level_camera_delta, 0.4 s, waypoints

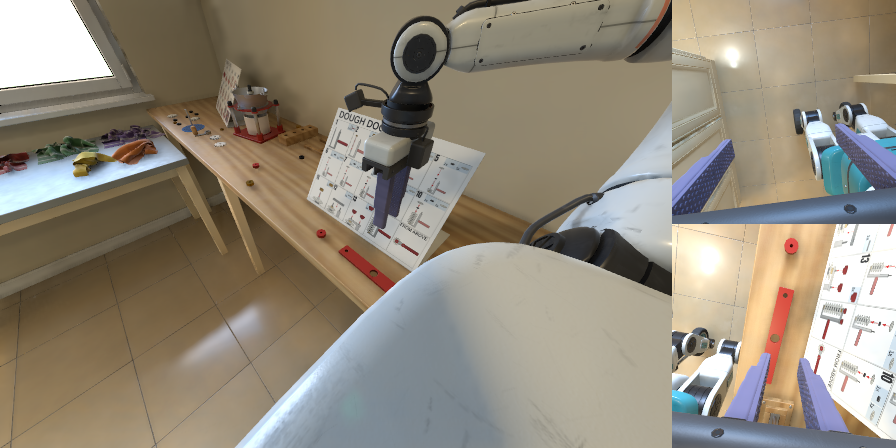R 100 290 337, 1 100 0, 68 -1 74, 35. L -323 160 -146, 0 100 0, 70 0 72, 128. Base. Head -46 43. Camera 468, 0 68 73, 100 0 0

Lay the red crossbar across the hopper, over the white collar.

R491620483501510501517 L500500500 B500500500 E500500
